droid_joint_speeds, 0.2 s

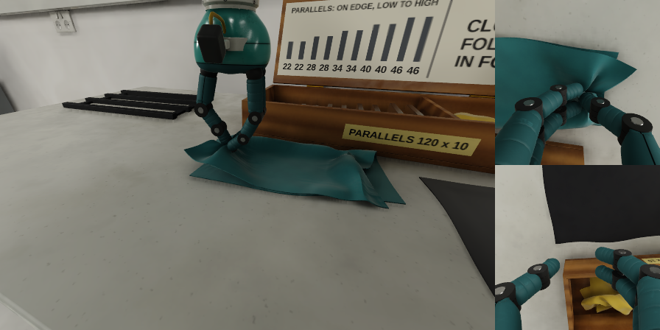R joints 96 84 -65 102 103 -93 -48, 481 -317 154, 0 3 -100, 0 100 3, 39, tips 0 -29 145, 12 28 146, -12 28 146. L joints 133 57 -125 115 -72 52 168, 437 156 43, 1 2 -100, -16 99 2, 0, tips 0 11 146, 12 -2 147, -12 -2 147. Torso joints 442. Base. Head 22 30. Camera 188 34 156, 80 32 -50, 37 -93 0

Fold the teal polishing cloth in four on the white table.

[0.00, 0.00, 0.00, 0.00, 0.00, 0.00, 0.00, 0.69, 0.000, 0.000, 0.000, 0.000, 0.000, 0.000, 0.000, 0.000, 0.000, -0.12, 0.08, -0.04, 0.03, -0.11, -0.17, -0.03, 1.00, 0.000, 0.000, 0.000, 0.000, 0.000, 0.000, 0.000, 0.000, 0.000, 0.000, 0.000, 0.000, 0.00, 0.00, 0.00]
